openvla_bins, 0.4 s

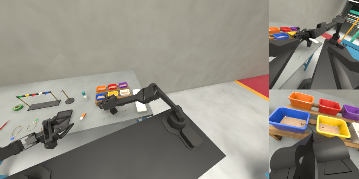R -239 81 808, -21 -16 96, 81 -58 8, 0. L -356 174 496, 75 -37 55, 66 44 -61, 66. Camera 692, 0 -73 -68

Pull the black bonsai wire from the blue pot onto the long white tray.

146 119 101 127 129 127 0 128 128 128 128 128 128 255
